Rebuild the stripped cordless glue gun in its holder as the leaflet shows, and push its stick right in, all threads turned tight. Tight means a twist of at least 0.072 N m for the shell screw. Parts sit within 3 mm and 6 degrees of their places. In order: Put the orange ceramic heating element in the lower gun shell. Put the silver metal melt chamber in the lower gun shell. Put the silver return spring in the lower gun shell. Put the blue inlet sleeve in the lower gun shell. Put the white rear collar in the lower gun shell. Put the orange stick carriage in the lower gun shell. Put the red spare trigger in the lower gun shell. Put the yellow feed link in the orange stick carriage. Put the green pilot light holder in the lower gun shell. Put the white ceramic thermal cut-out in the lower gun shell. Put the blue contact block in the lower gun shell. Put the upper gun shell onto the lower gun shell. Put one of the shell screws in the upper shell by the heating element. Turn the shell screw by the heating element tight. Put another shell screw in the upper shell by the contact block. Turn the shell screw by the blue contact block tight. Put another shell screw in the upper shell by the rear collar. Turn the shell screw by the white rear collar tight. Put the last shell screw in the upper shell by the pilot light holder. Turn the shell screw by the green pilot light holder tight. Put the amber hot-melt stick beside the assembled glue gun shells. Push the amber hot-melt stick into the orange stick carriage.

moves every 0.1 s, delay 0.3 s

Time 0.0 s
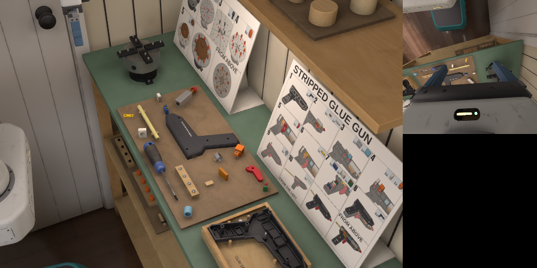C544 R420687535500600500472500596110e371603460

hold
B504500500
B514500500
B526500500
B533500500
B532500500
B524500500
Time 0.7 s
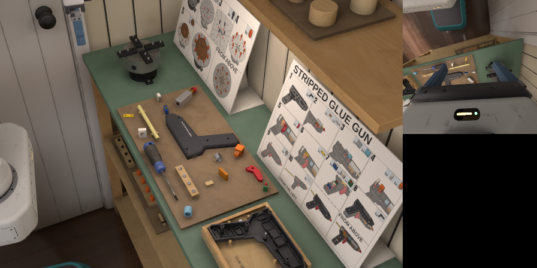C544 R425687537500600500472500596110e376603461

hold
hold
hold
hold
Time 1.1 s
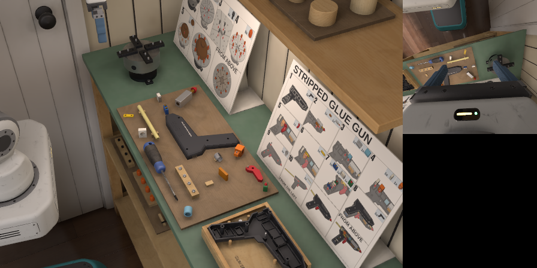C544 R434687539500600500472500596110e385603464

hold
hold
R501500498500501500460
R512505491500505500460
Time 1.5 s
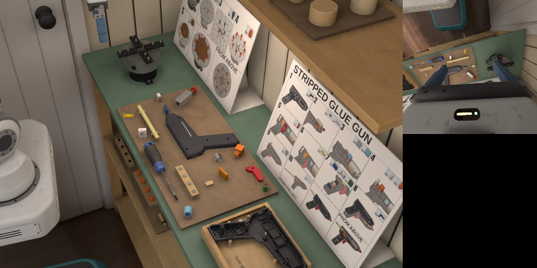C544 R434687539500600500472500596110e385603464

R524512481500510500460
R538519470500517500500
R547523462500521500460
R550525460500522500460
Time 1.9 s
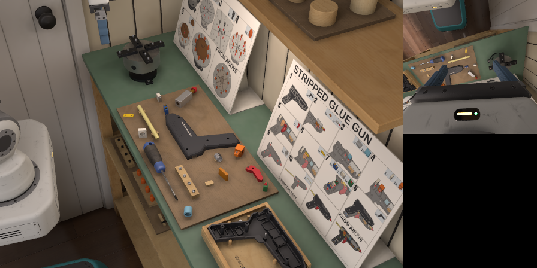C544 R439689536500600500479500598100e386603464

R546525463499520499460
R535520472499516499460
R523514481499511499460
R516509487500507499466
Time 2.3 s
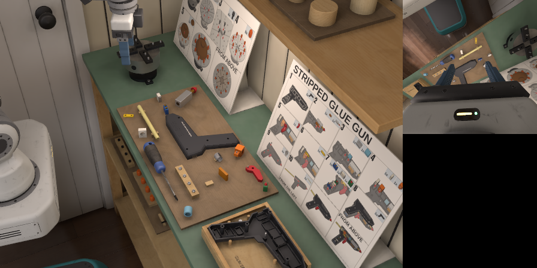C544 R457699521499600500507500600064e392604466

R515509488500506499500
R523515482500510500500
R533522474500515500500
R543529466500519500500
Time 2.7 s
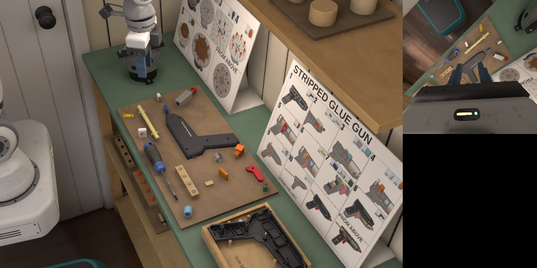C544 R466704514500600500520500598028e396604468

R548534462499521499500
R550537460499522499500
R550539460500522499500
R548539462500521499500
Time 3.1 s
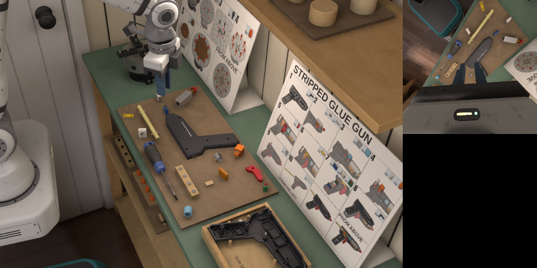C544 R482715502499600500543500590021e409607470

R545540464500520499500
R541541468499518500500
R537542470499517500500
R529538478499513499500
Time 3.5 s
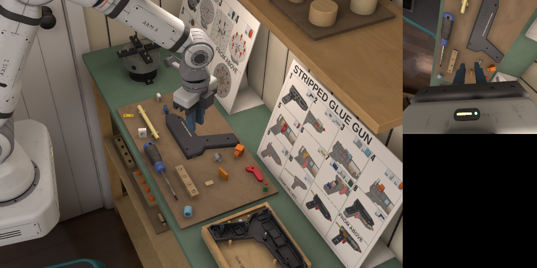C544 R501731487500600501568500574021e429616469

R519530486500508499500
R509517494500504499500
hold
hold
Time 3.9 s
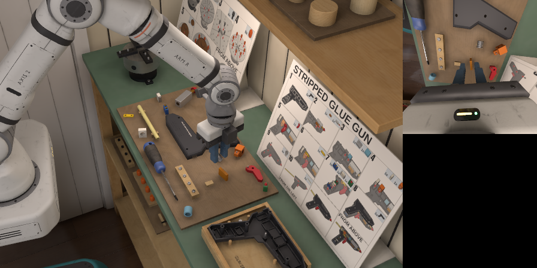C544 R513746477499600500580501560021e444626466

R499499500
hold
hold
hold
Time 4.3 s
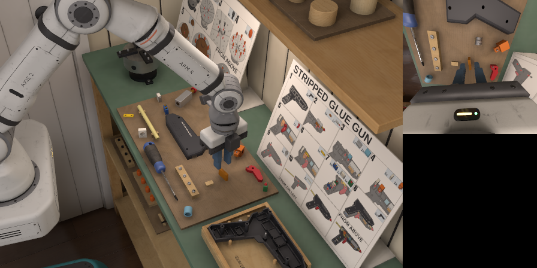C544 R514748477500600500581500559021e445626466

R500500500
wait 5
R501506497500498500500
R503512494500497500500
R502515495500497500500
R501512498
R499507500
hold
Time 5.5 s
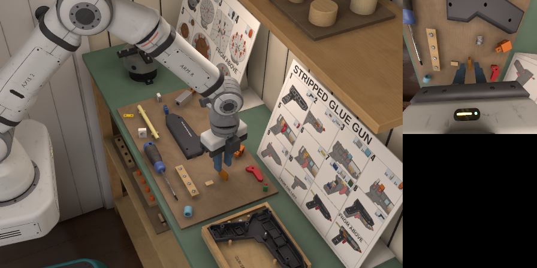C544 R515751475500600500579500561021e448628466

hold
hold
R500499500500500500479
hold
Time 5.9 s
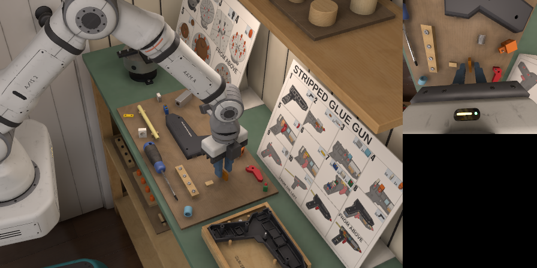C544 R514753475500600500579500562021e449629466

hold
hold
hold
hold
hold
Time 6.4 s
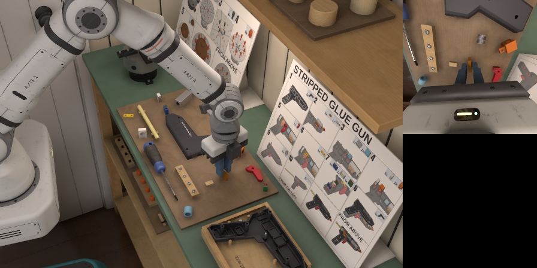C544 R514753475500600500579500562007e448629466

hold
R501486498
R503472494500501500500
R509461480500502499500
R515463465500504500500
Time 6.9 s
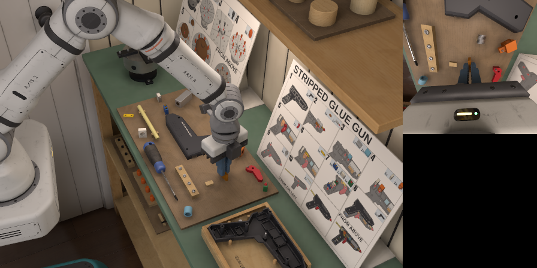C544 R515752475500600500579500562006e448629466

R523475451500505500500
R527490443500505500500
R528499439500506500500
R528500438500506500500
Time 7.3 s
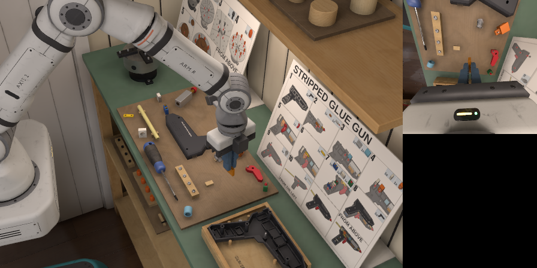C544 R520738462500600500582500558006e444625459

R528500439499506500500
R528500439499506500500
R528500440499506500500
R526501442500505499500
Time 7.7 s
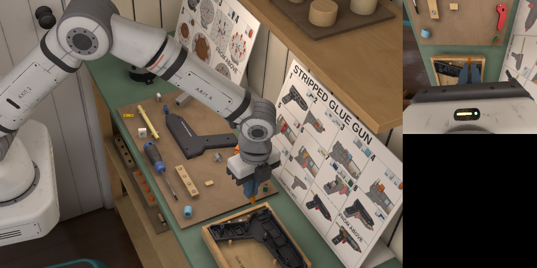C544 R532737438500600501586500551006e451632448

R521505453500504499500
R515508467499503499500
R508507484499502500500
hold
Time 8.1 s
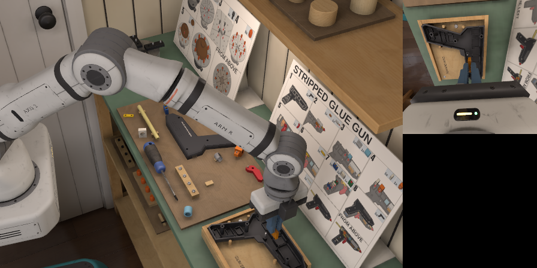C544 R542738415500600501589500545006e459643436

hold
hold
hold
hold
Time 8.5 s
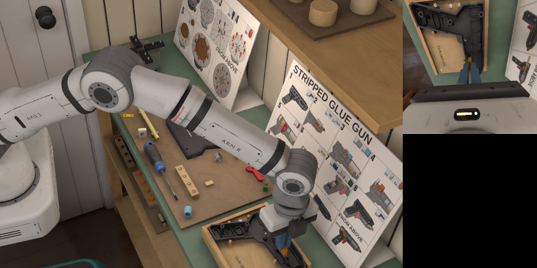C544 R544740411500600500590500543006e461647434

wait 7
R500507499
R500514499
R500516499
R500512500
R500509500
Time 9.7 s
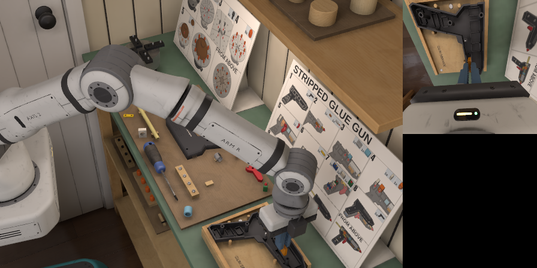C544 R544742411500600500590500543006e461648434

R500508500
R500505500
hold
hold
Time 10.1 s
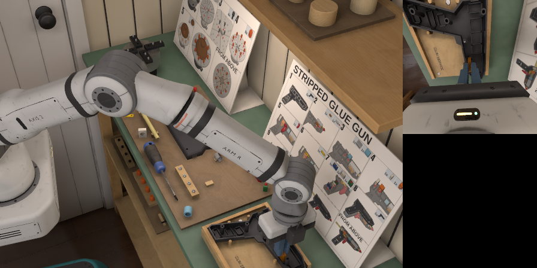C544 R544747411500600500590500543006e462650433

R500501500500499500510
R500501500500499500507
R499501500500500500500
hold
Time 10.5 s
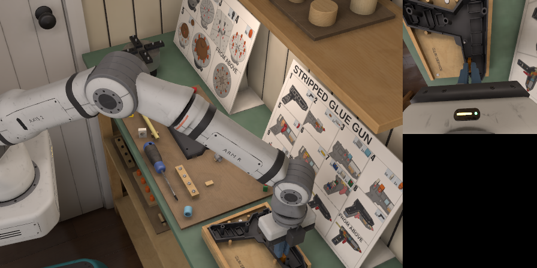C544 R544747411500600500590500544006e462650433

R500499500
hold
hold
hold
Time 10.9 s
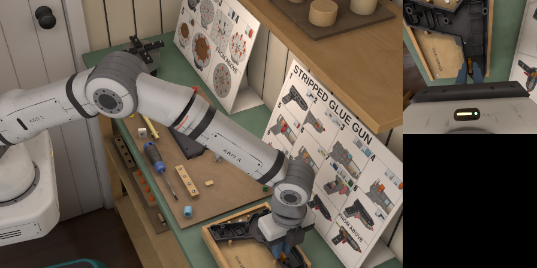C544 R544748411500600500590500543013e462650433

R499488501
R499477502500500500540
R498477505500499500540
R496488509500499500540
R492496520500498500540
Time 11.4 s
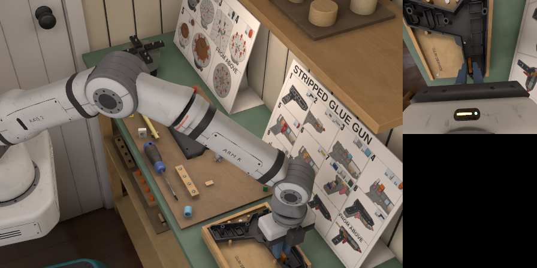C544 R544743411500600500590500543013e461648434

R486498533500497500540
R480498547500495500534
R476499556500494500500
R475499561500494500500
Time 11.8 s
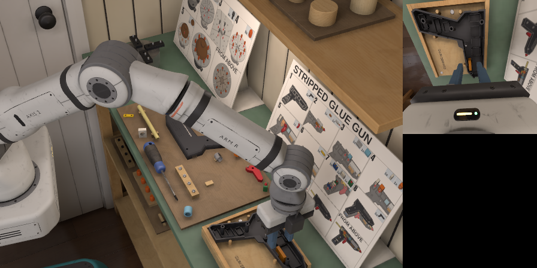C544 R541740419500600500589500546046e458642438

R474499563500494500500
R474500562500493500500
R474500562501493501500
R475500561501493501500
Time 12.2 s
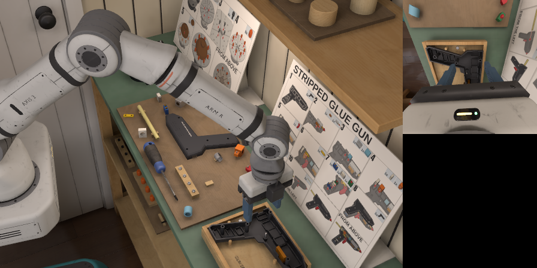C544 R531740442501600499585500553071e452632450

R475499561501494500500
R475500562500494500500
R474500562500494500500
R475500562500493501500
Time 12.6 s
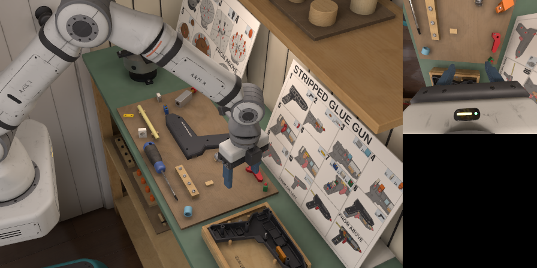C544 R522740464500600500580500560071e445626462

R475499561501493501500
R475499561501494500500
R475500561501494500500
R475500562500494500500
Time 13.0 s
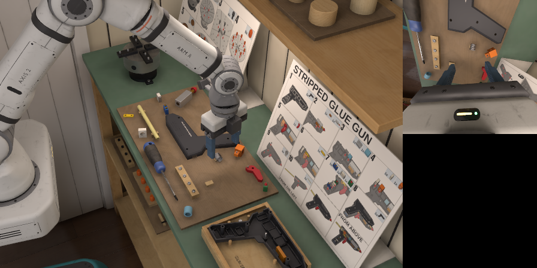C544 R512740489500600499574500567071e440623473

R475500562500493500500
R475500562501493500500
R475501561501494501500
R476506559501494501500
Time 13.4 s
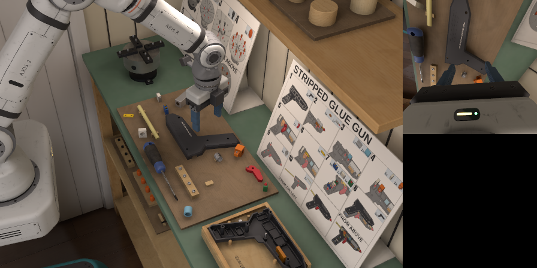C544 R501740514501600499568500573071e435623485

R478512555500494500500
R482517543500495500500
R488518530501497500500
R494513514
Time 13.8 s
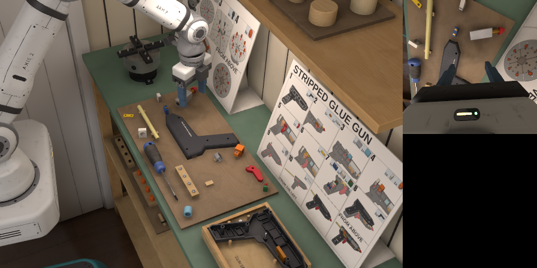C544 R491742539500600500561500579071e432626497

hold
hold
R500499500
hold
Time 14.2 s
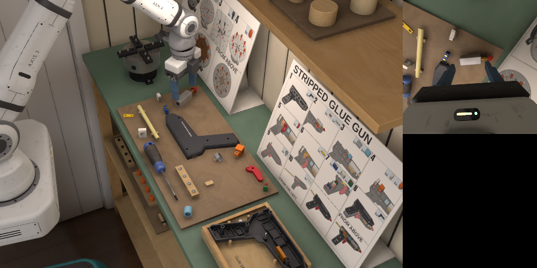C544 R487748549500600500558500581071e433629502

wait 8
R499506501500499500500
R499512502
R499514502
R499511501
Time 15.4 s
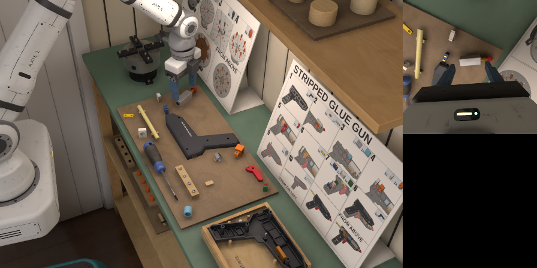C544 R487748549500600500558500582071e433629502

R499506500
hold
hold
hold
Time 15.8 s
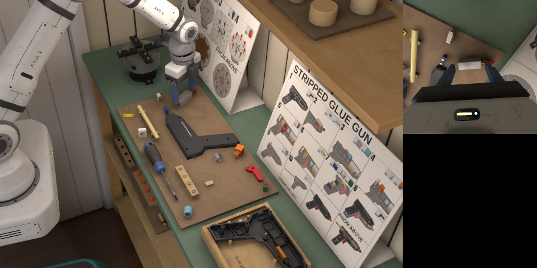C544 R486753550500600500557500582071e434632504

hold
R500500499500500500460
R500500499500500500460
R500500500500500500460
R500500500500500500460
R500500500500500500490
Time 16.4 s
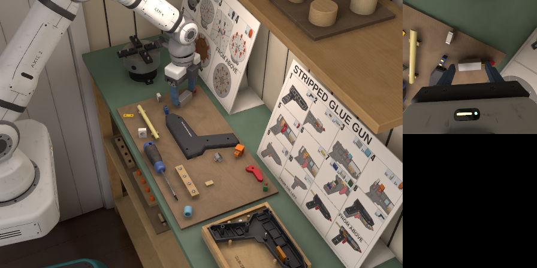C544 R486753550500600500558500582067e434632504

R500500500500500500490
R500500500499500500490
hold
R500500500500500500500
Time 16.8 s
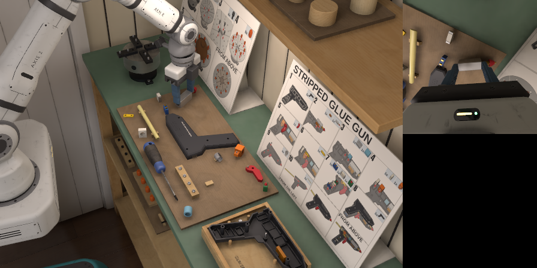C544 R486753550500600500558500582056e434632504

hold
hold
hold
hold
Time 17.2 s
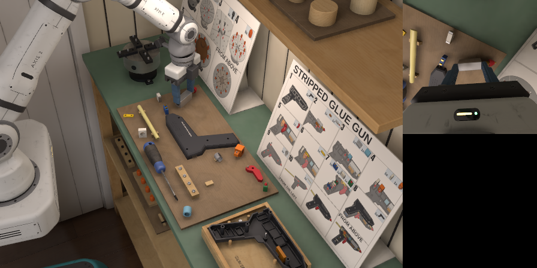C544 R486753550500600500557500582056e434632504

R501486498
R503471494500502500500
R509461480500509500500
R515462465500515500500
R522475451500521500500
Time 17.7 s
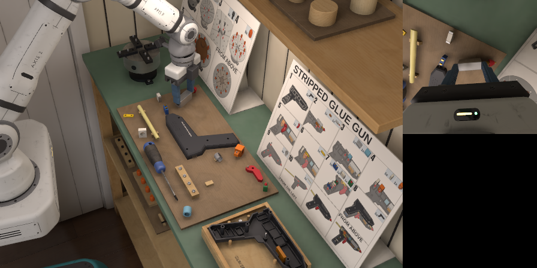C544 R487750550500600500558500582056e433629502

R525488443500525500500
R527498439499527500500
R528499438499526500500
R527500438499526500500
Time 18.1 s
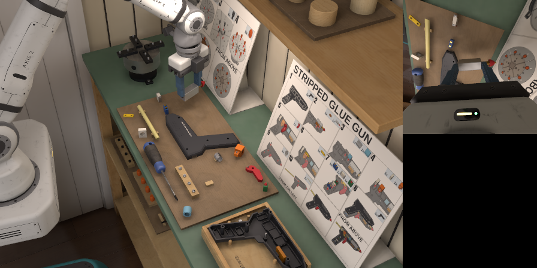C544 R493737534500600500575500567056e432623490

R527499438500527500500
R528500438500527500500
R528500438499527499500
R528500438499526499500
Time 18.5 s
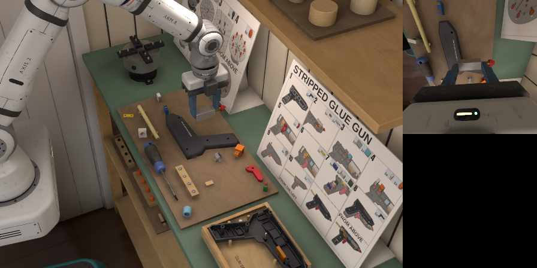C544 R505737509500600500594500535056e437622479

R527499439499526500500
R528499438500526500500
R528500439500527500500
R528500439499527499500
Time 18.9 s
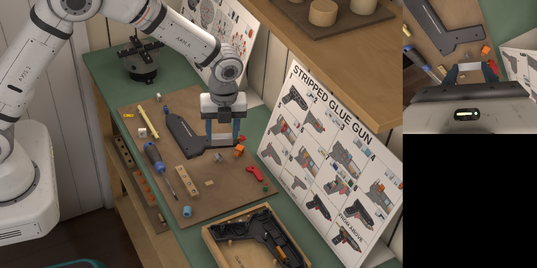C544 R516737484500600500600500498056e442624468

R528500439499526500500
R528499438499526500500
R528500438500527500500
R528499438500527499500
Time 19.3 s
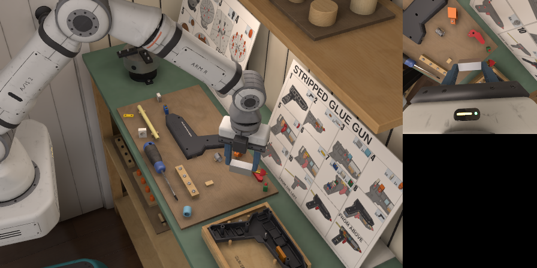C544 R528737460500600500592500461056e449630457

R527500439499526499500
R527500440499525499500
R525501444499524500500
R520504455500519500500
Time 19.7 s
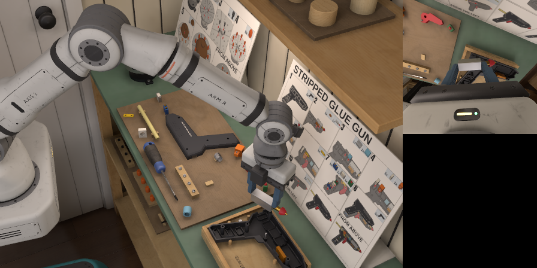C544 R539737434500600501571501430056e457639444

R514508469500513500500
R507507485499507499500
hold
hold
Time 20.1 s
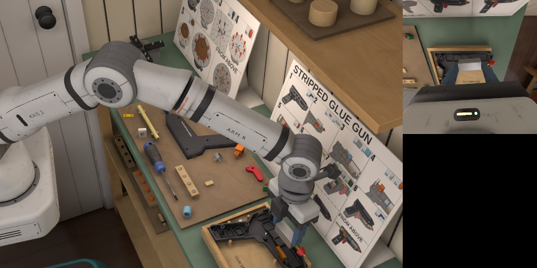C544 R548738414499600500547501412056e463651435

hold
hold
hold
hold
